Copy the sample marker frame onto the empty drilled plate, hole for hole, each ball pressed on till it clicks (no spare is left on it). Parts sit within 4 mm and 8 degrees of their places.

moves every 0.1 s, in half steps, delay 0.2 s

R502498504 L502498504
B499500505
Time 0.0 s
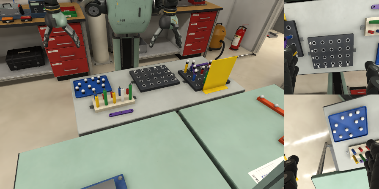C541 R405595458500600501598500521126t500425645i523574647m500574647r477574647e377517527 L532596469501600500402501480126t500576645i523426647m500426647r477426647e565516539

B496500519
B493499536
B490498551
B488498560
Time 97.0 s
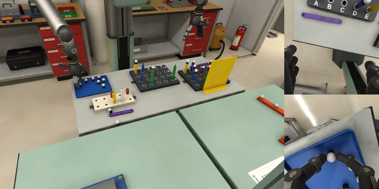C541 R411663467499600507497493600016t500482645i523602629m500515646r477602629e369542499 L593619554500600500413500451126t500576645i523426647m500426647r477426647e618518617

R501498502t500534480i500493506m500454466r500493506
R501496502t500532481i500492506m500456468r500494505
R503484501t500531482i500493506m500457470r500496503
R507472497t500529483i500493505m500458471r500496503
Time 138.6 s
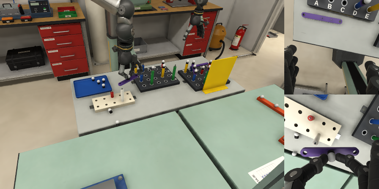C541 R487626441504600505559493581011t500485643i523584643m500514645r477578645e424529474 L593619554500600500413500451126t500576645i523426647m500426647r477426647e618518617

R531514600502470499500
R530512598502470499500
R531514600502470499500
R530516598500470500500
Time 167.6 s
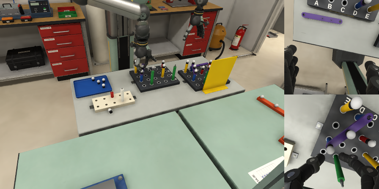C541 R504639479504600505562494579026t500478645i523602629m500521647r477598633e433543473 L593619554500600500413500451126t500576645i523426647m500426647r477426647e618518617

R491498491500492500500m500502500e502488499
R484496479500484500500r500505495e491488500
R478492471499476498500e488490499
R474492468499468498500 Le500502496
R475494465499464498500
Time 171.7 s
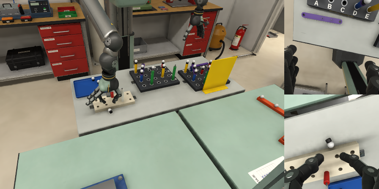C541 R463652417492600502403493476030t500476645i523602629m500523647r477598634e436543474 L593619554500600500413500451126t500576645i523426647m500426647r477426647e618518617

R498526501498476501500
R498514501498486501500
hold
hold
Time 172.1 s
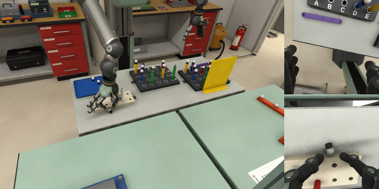C541 R462659416491600500410492457030t500476645i523602629m500523647r477598634e439548474 L593619554500600500413500451126t500576645i523426647m500426647r477426647e618518617

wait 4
R498498505
hold
hold
hold
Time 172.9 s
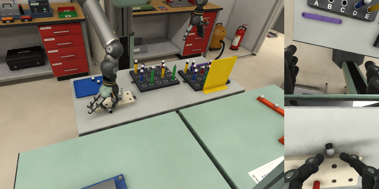C541 R463659416491600500410492456030t500476645i523602629m500523647r477598634e439548474 L593619554500600500413500451126t500576645i523426647m500426647r477426647e618518617

R499506503
R499516503
R499522503
R498520501
R497516503
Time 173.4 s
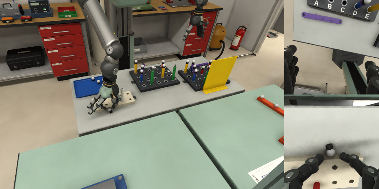C541 R463661416491600500410492456030t500476645i523602629m500523647r477598634e440549475 L593619554500600500413500451126t500576645i523426647m500426647r477426647e618518617

R497510503
R499506503
R497504503
hold
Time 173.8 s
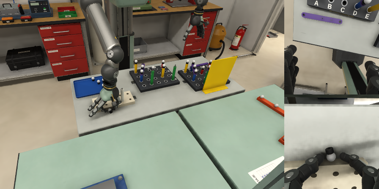C541 R463665416491600500410492456030t500476645i523602629m500523647r477598634e442553476 L593619554500600500413500451126t500576645i523426647m500426647r477426647e618518617

hold
R497502503t500501500m500498500
R497500503t500504500m500495500
hold
Rm500495500
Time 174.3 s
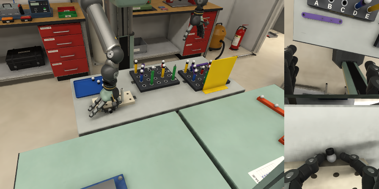C541 R463665416492600500410493456029t500477644i523602629m500523647r477598634e442553476 L593619554500600500413500451126t500576645i523426647m500426647r477426647e618518617

Rt500504501m500495500
Rm500495500
Rt500504500m500495500
Rt500505500m500495500
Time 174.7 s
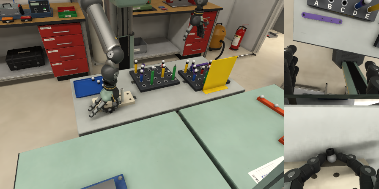C541 R463665416492600500410493456020t500480644i523602629m500517647r477598634e442553476 L593619554500600500413500451126t500576645i523426647m500426647r477426647e618518617

Rt500504499m500494498
R495500504t500509496i500497502m500485493r500502498
R497496503t500514493i500494505m500477488r500499501
R496490502t500515493i500494505m500477488r500496503
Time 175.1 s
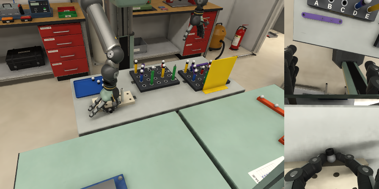C541 R463665416492600500410493456015t500482645i523602629m500515647r477598634e442553476 L593619554500600500413500451126t500576645i523426647m500426647r477426647e618518617

R498482501t500511496i500494505m500484493r500495504
R498480501t500507498i500494505m500490496r500495504
Ri500493505r500495504
R499496503i500493505
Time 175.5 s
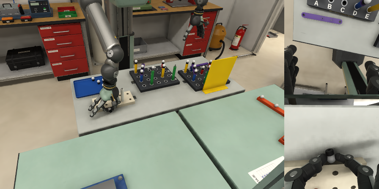C541 R463663416491600500410492456013t500483644i523596635m500513646r477594637e442552475 L593619554500600500413500451126t500576645i523426647m500426647r477426647e618518617

Ri500496503
Ri500496502
R497496503i500499501
R497488503
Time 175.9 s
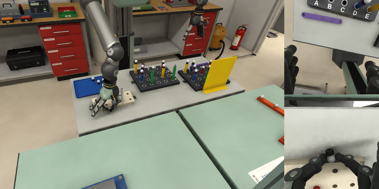C541 R463662416491600500410492456014t500482645i523589640m500514646r477588641e442551475 L593619554500600500413500451126t500576645i523426647m500426647r477426647e618518617

R494476505499502498500i500498501
R478468515500510500500i500499500
R461464525500518500500
R452472535500526500500i500498501
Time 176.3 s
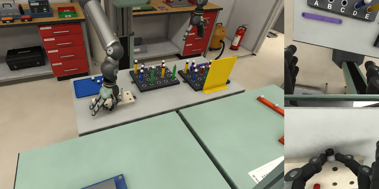C541 R463660416492600500410493457014t500482645i523588641m500514646r477587641e439549475 L593619554500600500413500451126t500576645i523426647m500426647r477426647e618518617

R449482541500534500500i500495502
R453490546502536499500
R455492550502536499500
R457496551500536500500i500496502
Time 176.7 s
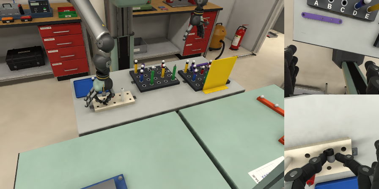C541 R452654424491600502403492478014t500482645i523583643m500514646r477587641e420541474 L593619554500600500413500451126t500576645i523426647m500426647r477426647e618518617

R456500551500536500500
R457500551500536500500
R456502551502536499500
R456504551502536499500
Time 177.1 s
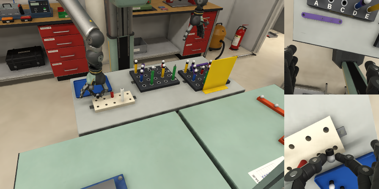C541 R444654433492600504400492501014t500482645i523579644m500514646r477587641e408540476 L593619554500600500413500451126t500576645i523426647m500426647r477426647e618518617

R456504551500536500500
R456504549500536500500
R457508551502536499500
R459510550502536499500
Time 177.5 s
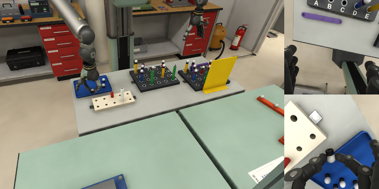C541 R433655445494600506405492532014t500482645i523578645m500514646r477587641e391541483 L593619554500600500413500451126t500576645i523426647m500426647r477426647e618518617

R457510551500534500500
R457510551500528500500
R459514550500522500500
R469524538500514500500
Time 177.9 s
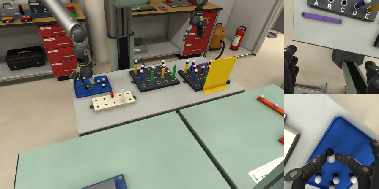C541 R424657456496600507417492555014t500482645i523578645m500514646r477587641e380542490 L593619554500600500413500451126t500576645i523426647m500426647r477426647e618518617

R480530524
R491524513
R497512503
hold
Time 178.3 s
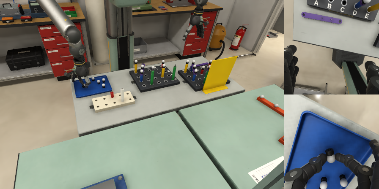C541 R419662463496600508422492562014t500482645i523578645m500514646r477587641e376544492 L593619554500600500413500451126t500576645i523426647m500426647r477426647e618518617

R501500502
hold
hold
Rt500509497m500487495
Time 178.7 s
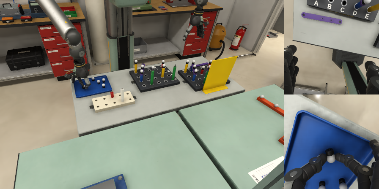C541 R419664463496600508422492562014t500482645i523578645m500514646r477587641e376544492 L593619554500600500413500451126t500576645i523426647m500426647r477426647e618518617

Rt500508497i500499500m500490496
hold
R502498499m500488496
Rt500510496m500486494
R501498502t500507497m500489496
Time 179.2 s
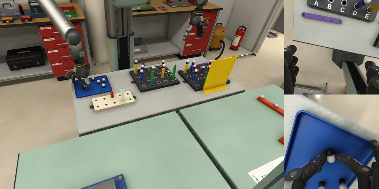C541 R419664463496600508422492562014t500483645i523578645m500514646r477587641e376544492 L593619554500600500413500451126t500576645i523426647m500426647r477426647e618518617

hold
Rt500507498
Rt500504499m500494498r500501499
R499496503t500501500m500499500r500501500
Rt500499500m500501500
